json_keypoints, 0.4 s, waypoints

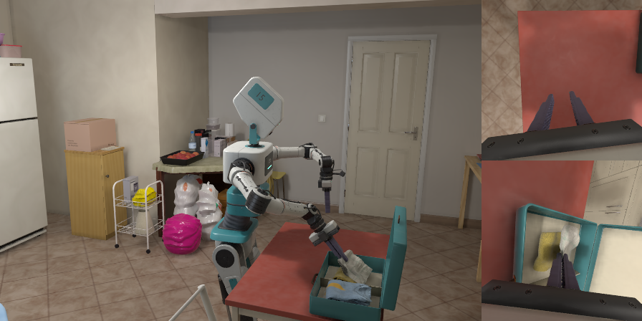R 543 -300 91, 64 -6 -77, 76 -7 64, 3. L 442 139 171, 8 0 -100, 5 -100 0, 40. Base. Camera 553 -2091 895, -25 95 -21, 97 26 0
{"right": {"points": [466.9, -292.8, 182.9, 534.7, -299.0, 83.4, 552.3, -300.7, 98.2]}, "left": {"points": [432.1, 139.3, 290.3, 443.4, 109.2, 170.9, 440.4, 169.3, 170.6]}, "base": [0.0, 0.0, 0.000]}

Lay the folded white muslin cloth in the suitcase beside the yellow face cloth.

{"right": {"points": [459.7, -291.9, 169.3, 518.2, -297.2, 63.9, 538.6, -299.2, 78.3]}, "left": {"points": [432.1, 139.3, 290.4, 443.4, 109.2, 171.0, 440.4, 169.4, 170.7]}, "base": [-0.2, -0.1, 0.000]}
